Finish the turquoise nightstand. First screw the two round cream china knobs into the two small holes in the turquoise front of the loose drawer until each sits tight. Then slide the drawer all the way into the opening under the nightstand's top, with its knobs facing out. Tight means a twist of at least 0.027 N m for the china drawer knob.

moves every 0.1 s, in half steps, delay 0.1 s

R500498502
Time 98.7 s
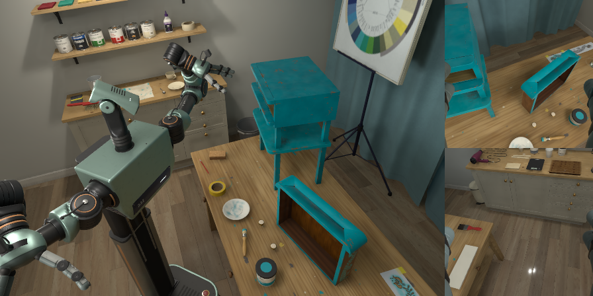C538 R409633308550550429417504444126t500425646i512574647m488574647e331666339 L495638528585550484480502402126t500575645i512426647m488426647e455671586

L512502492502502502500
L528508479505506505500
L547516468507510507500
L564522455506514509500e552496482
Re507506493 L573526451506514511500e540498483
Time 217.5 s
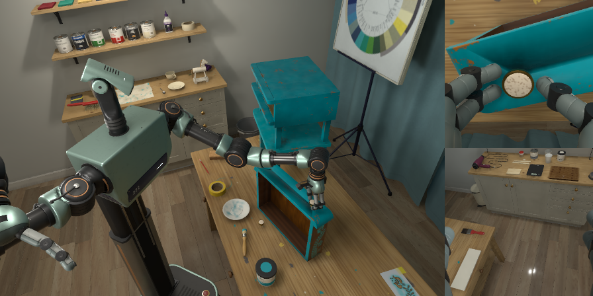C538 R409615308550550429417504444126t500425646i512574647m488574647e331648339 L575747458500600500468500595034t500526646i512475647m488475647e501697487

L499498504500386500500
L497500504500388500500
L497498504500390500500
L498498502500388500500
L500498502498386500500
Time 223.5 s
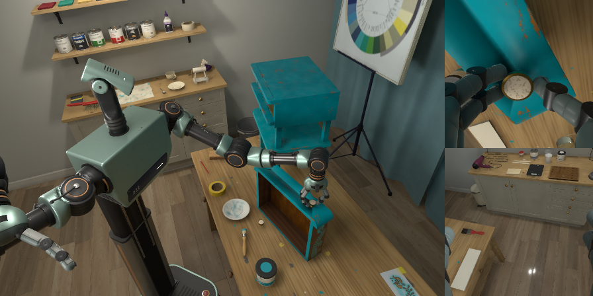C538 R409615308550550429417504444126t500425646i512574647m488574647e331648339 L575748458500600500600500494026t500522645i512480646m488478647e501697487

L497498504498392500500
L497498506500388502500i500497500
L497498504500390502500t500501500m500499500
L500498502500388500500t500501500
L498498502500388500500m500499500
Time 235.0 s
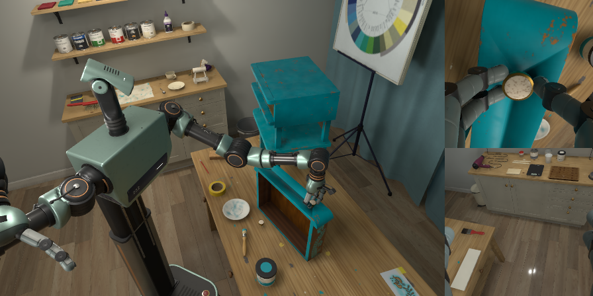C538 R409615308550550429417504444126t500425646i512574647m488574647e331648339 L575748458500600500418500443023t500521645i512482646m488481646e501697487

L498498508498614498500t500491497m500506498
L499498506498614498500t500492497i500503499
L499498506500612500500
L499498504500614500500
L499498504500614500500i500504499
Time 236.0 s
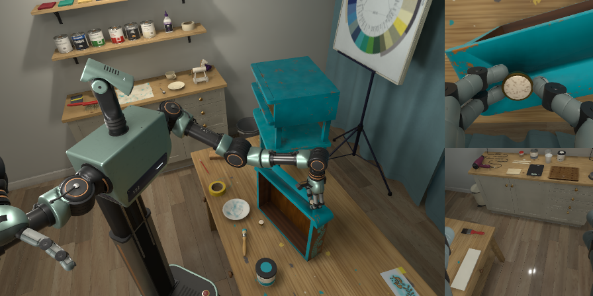C538 R409615308550550429417504444126t500425646i512574647m488574647e331648339 L574748458500600500489500599023t500521645i512482646m488480646e501698487

L500498502500612500500
L500498502498614500500
L500498502498614498500
L500498502498614498500
L498498502500614500500
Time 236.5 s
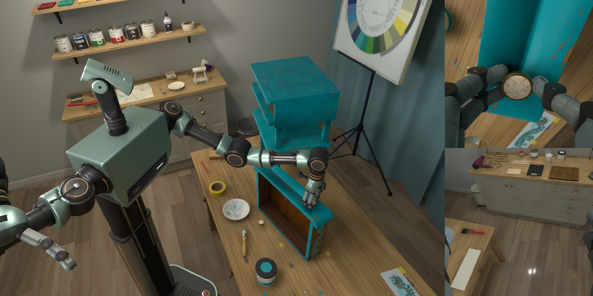C538 R409615308550550429417504444126t500425646i512574647m488574647e331648339 L575748458500600500579500561022t500521645i512482646m488480646e501698487

L498498502500614500500
L498498502500608498500t500491497i500505499m500508498
L498498502500570498500
hold
hold
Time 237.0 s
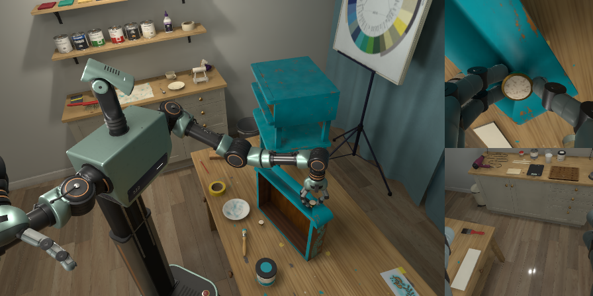C538 R409615308550550429417504444126t500425646i512574647m488574647e331648339 L575748458500600500599500484023t500521645i512481646m488480646e501698487

hold
L498498502500496502500t500494498i500503499m500505498
L498498502500492500500t500498500i500501500m500502500
L498498502500488500500t500501500i500499500m500499500
L498498502500478500500t500502500i500498500m500498500
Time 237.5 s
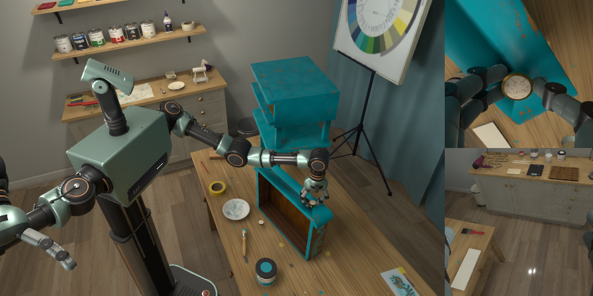C538 R409615308550550429417504444126t500425646i512574647m488574647e331648339 L575748458500600500599500488024t500521646i512481646m488479647e501697487

L498498502498444500500t500503500i500497500m500497500
L497500504500408500500t500503500i500496500m500496500
L497500504500392500500m500497500
L497498504500388500500t500502500i500497500
L497498504500388500500
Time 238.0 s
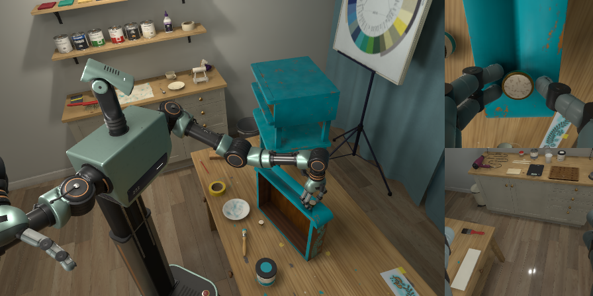C538 R409615308550550429417504444126t500425646i512574647m488574647e331648339 L575748458500600500585500553032t500525646i512477646m488475647e501698487

L499498504500386502500
L499498504498388502500i500499500
L499496504500388500500
L497498504500388500500
L498498502500386500500
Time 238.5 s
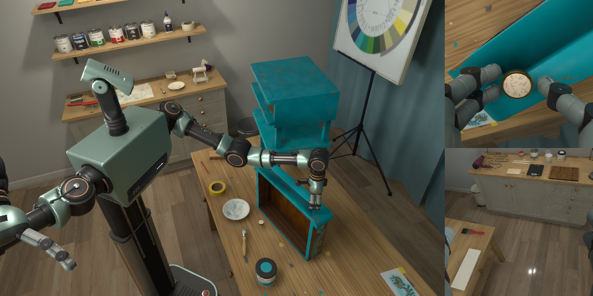C538 R409615308550550429417504444126t500425646i512574647m488574647e331648339 L575748458500600500500500600034t500526646i512475646m488475647e501697487

L497500504500386500500
L498498502500386500500
L498498502500390500500
L497498504500388500500
L497498504498388500500
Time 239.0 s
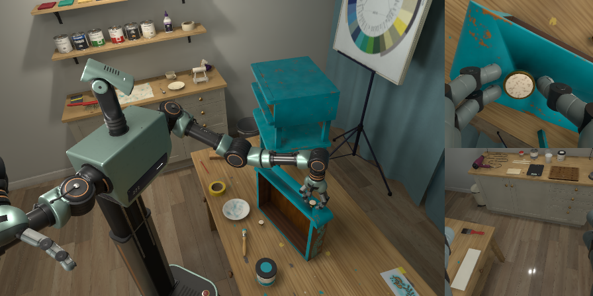C538 R409615308550550429417504444126t500425646i512574647m488574647e331648339 L575748458500600500414500551034t500526646i512475646m488475647e501697487

L497498504498388500500
L499498504500388502500
L499498504500388502500
L498498502500388500500
L498498502500390500500
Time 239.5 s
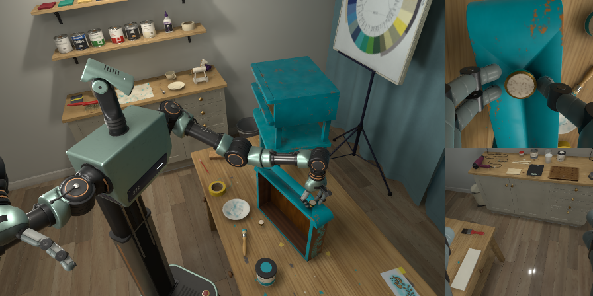C538 R409615308550550429417504444126t500425646i512574647m488574647e331648339 L575748458500600500411500453034t500526646i512475646m488475647e501697487

L498498502500388500500
L497498504500386500500
L497498504500386500500
L497498504500390500500
L499498504500388500500
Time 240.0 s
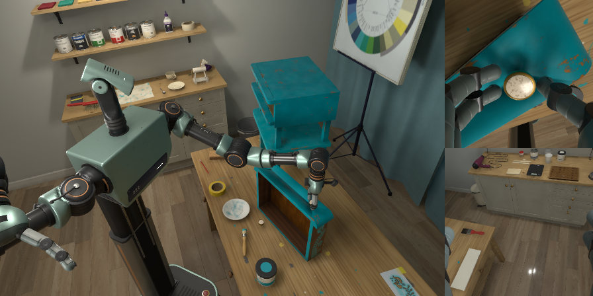C538 R409615308550550429417504444126t500425646i512574647m488574647e331648339 L575748458500600500493500400034t500526646i512475646m488475647e501698487

L497498504500388500500
L500498502500386500500
L498498502500394500500
L498498502500432500500
L497498504500474500500
